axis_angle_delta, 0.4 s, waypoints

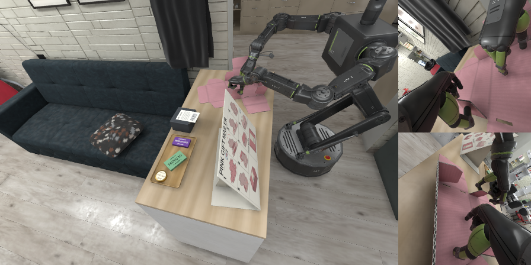R 573 -44 17, 16 -7 -98, 47 88 1, 48, tips 13 3 124, 14 88 126, 6 44 73, -10 41 65, -21 40 58. L 667 82 48, 27 -9 -96, -64 73 -24, 28, tips 16 -17 107, 16 -76 107, 6 -44 74, -9 -41 66, -21 -39 60. Base. Camera 768 1011 761, 12 -65 -75, -99 -2 -13

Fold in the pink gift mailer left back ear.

right position: -0.2 -0.4 -1.9; rotation: -0.54 0.82 0.20 1.3; gripper: 4.8; thumb: 0.1 0.1 0.1; index: 0.2 0.1 0.0; middle: 0.0 0.0 0.0; ring: 0.0 0.0 0.0; little: 0.0 0.0 0.0
left position: 0.7 -4.3 -3.0; rotation: -0.13 -0.81 0.57 0.1; gripper: 2.7; thumb: 0.0 0.0 0.0; index: 0.0 0.0 0.0; middle: 0.0 0.0 0.0; little: 0.0 0.0 0.0
